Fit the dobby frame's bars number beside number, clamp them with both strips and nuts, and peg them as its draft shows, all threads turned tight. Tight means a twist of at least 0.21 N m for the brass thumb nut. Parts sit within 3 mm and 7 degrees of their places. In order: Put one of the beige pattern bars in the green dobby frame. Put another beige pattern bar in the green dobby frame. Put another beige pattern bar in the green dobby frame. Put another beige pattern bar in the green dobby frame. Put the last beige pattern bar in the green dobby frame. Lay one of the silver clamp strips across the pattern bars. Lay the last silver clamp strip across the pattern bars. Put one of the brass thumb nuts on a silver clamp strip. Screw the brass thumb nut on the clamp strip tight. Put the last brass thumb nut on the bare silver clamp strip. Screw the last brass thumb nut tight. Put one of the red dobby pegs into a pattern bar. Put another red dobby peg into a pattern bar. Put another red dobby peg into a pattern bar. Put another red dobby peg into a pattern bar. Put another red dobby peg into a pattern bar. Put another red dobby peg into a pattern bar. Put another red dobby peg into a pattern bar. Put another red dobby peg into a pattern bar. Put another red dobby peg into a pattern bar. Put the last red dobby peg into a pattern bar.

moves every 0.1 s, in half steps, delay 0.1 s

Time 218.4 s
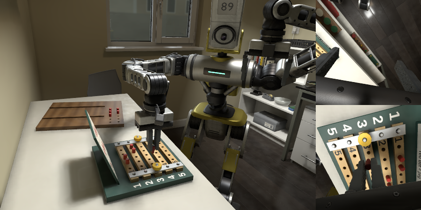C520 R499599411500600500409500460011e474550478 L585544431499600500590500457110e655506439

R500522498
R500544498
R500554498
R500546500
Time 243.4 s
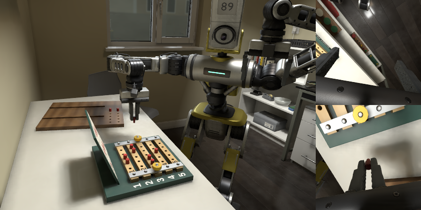C520 R480599462500600501406500466011e447553525 L585544431499600500590500457110e655507439

R563500405498492500500
R563500405498492500500
R561502409498494500500
R549502425498496500500
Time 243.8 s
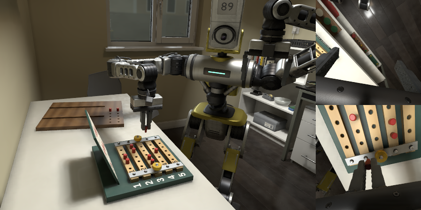C520 R492599444500600500408500462011e453553507 L585544431499600500590500457110e655507439

R534500446498496500500
R518500473
R506500491
hold
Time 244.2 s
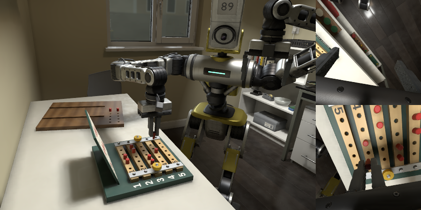C520 R499599434500600500408500460011e459553494 L585544431499600500590500457110e655507439

hold
R500522500
R500544502
R498552502
R500546500
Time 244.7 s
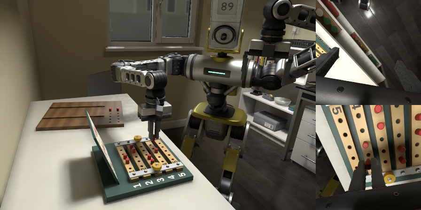C520 R499605435500600500408500460011e459557495 L585544431499600500590501457110e655507439

R500538500
R500530500
R500518500
hold
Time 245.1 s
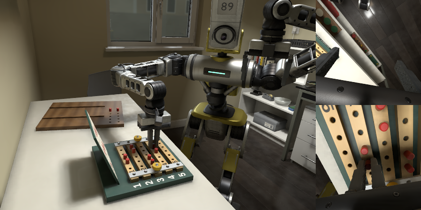C520 R499612435500600500408500460011e459560495 L585544431499600500590501457110e655507439

hold
R500502500502500500511
hold
hold
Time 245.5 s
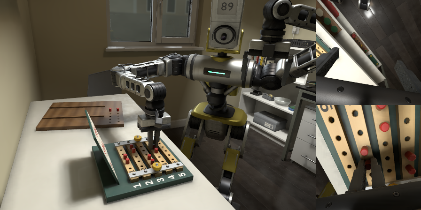C520 R499612434500600500408500460011e459560495 L585544431499600500590501457110e655507439

hold
hold
hold
R500486500
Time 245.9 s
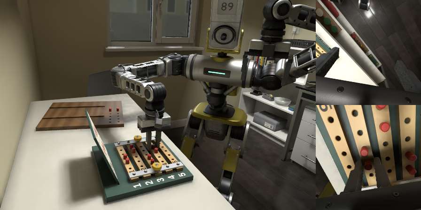C520 R499613435500600500408500460022e459560495 L585544431499600500590501457110e655507439

R500462500
R490446518e486470517
R475446552500502500500e469468547
R458458579500506500500
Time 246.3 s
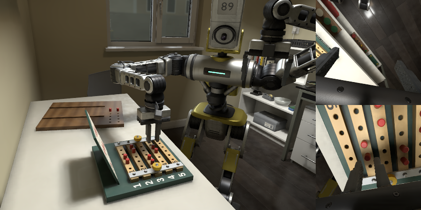C520 R496603439500600500408500460022e456555499 L585544431499600500590501457110e655507439

R451472594500506500500
R450484600500506500500
R449488604500506500500
R447492603502506500500
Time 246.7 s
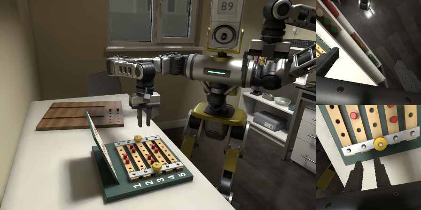C520 R486599460500600499407499464022e448553521 L585544431499600500590501457110e655507439

R447496603502506500500
R447500603502508500500
R447502603502508500500
R448504601502506500500
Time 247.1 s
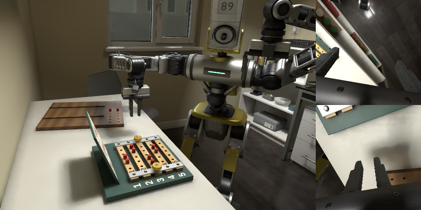C520 R474598481499600499405499469022e447552548 L585544431499600500590501457110e655507439

R449508602500506498500
R449512602500506498500
R448514601502506500500e559490617
R448518601502506502500e567494607
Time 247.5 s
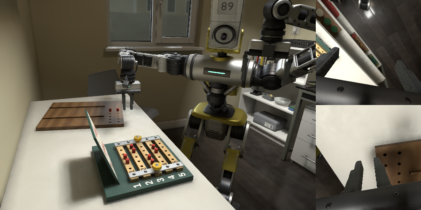C520 R463600503500600500404500473022e457550575 L585544431499600500590501457110e655507439

R448520601502506500500e573494598
R450520600500506500500e578492586
R450522600500506500500e575494569
R454520588502506500500
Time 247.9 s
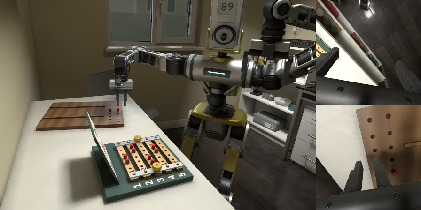C520 R452605524500600500402500478022e473548594 L585544431499600500590501457110e655507439

R465514568
R479510542500502500500
R490504518
hold
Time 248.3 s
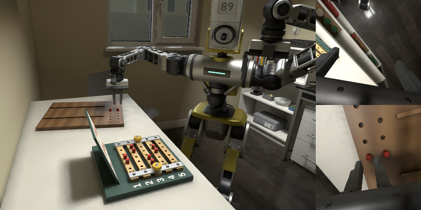C520 R447607534500600499402500480022e480548599 L585544431499600500590501457110e655507439

hold
hold
R500520498
R502540498
R500546500
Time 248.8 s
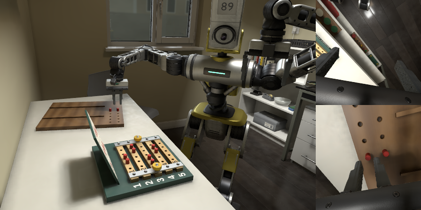C520 R447610534500600500402500480022e480547598 L585544431499600500590501457110e655507439

R500540500
R500524500
hold
hold
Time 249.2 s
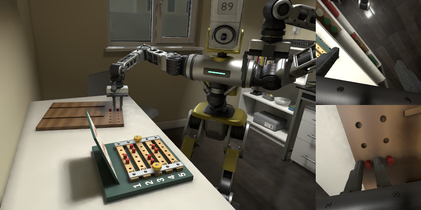C520 R447617534500600500402500480022e479547598 L585544431499600500590501457110e655507439

hold
R500500500502500500478
hold
R500500500500500500500
hold
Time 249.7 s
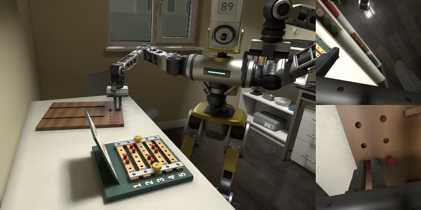C520 R447617534500600500402500480011e479547597 L585544431499600500590501457110e655507439

R500488500
R500466500e507506506
R503440495e505504503
R510416484e497502497
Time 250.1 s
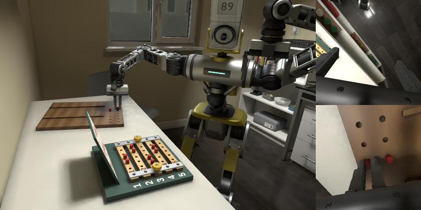C520 R447612534500600500402500480011e480547598 L585544431499600500590501457110e655507439

R522422464500498500500e479506485
R539450435500496500500
R549478414500496500500
R555494407500496500500
